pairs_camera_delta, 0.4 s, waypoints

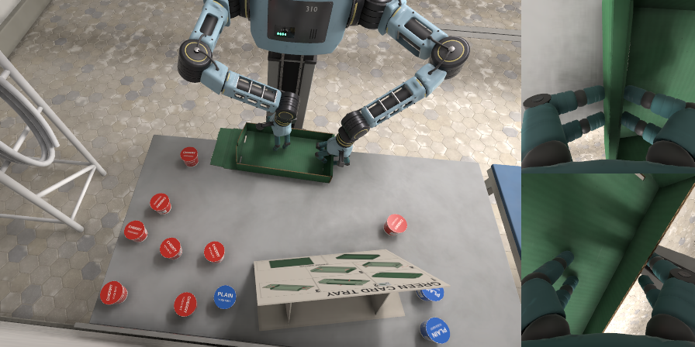R 59 -145 1136, -12 28 95, -28 -93 24, 84, tips 19 -50 131, 19 50 131, -19 50 131, -19 -50 131. L 255 -49 1112, -16 45 88, -97 -22 -6, 15, tips 19 22 109, 19 -9 108, -19 -9 108, -19 22 109. Base. Camera 1799, 1 -49 -87

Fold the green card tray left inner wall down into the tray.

R: position x=-1 y=+2 z=+3 rotation rx=+0.7 ry=-0.7 rz=+0.4 grip=-2 thumb thumb_x=+0 thumb_y=+0 thumb_z=+0 index index_x=+0 index_y=-2 index_z=+1 middle middle_x=+0 middle_y=+0 middle_z=+0 ring ring_x=+0 ring_y=-1 ring_z=+1 | L: position x=-1 y=+0 z=-2 rotation rx=+0.8 ry=-5.2 rz=+2.9 grip=-15 thumb thumb_x=+0 thumb_y=-7 thumb_z=-5 index index_x=+0 index_y=+9 index_z=-5 middle middle_x=+0 middle_y=+9 middle_z=-6 ring ring_x=+0 ring_y=-13 ring_z=-8 | base forward=+0 left=+0 turn_left=+0.0
